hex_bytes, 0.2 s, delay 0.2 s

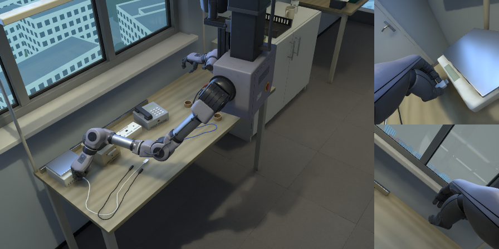R -46 1142 1980, -42 87 26, -74 -50 45, 28, tips 15 25 124, 22 68 126, 5 68 125, -11 40 66, -27 38 60. L -557 1294 1267, -6 100 2, 68 3 74, 11, tips 15 -32 125, 21 -59 125, 5 -58 125, -12 -43 56, -28 -40 51. Base. Camera 1339, -3 62 78, 100 4 0

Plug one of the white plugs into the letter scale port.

800800800800800800B488008008008008008008008008008008008008008008008367F3806800800800FEC800800800800800800800800800800800800800800800800800800
